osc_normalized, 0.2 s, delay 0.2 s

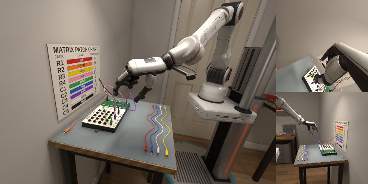R 630 380 219, 40 -16 -90, 90 28 34, 46, tips 21 20 177, 21 113 178, 9 62 106, -14 57 94, -30 55 84. Base. Camera 587 861 413, 0 -94 -34, -100 -3 9

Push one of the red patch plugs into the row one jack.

[-0.083, 0.053, -0.042, 0.257, 0.041, -0.035, 0.32, 0.000, 0.000, 0.000, 0.000, 0.000, 0.000, 0.000, 0.000, 0.000, 0.000, 0.000, 0.000, 0.000, 0.000, 0.000, 0.000, 0.000, 0.000]
